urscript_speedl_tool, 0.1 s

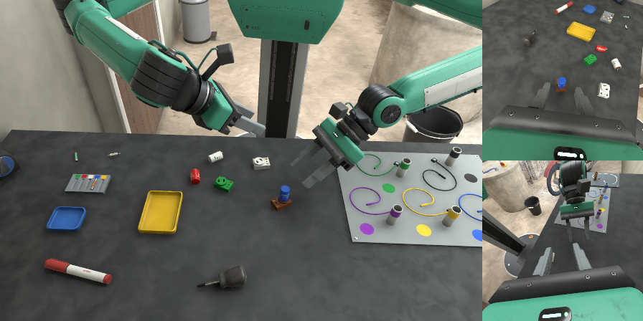R 25 429 538, 73 63 28, 38 -4 -92, 42. L 138 557 520, -69 67 -27, -30 7 95, 50. Camera 643, 0 71 71, 100 -1 0

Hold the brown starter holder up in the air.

speedl(in_tool([0.018, 0.020, 0.055, -0.06, 0.10, 0.13]), a=5) # right
rq_move(158) # right
speedl(in_tool([-0.030, -0.011, 0.043, 0.13, 0.10, -0.41]), a=5) # left
rq_move(139) # left
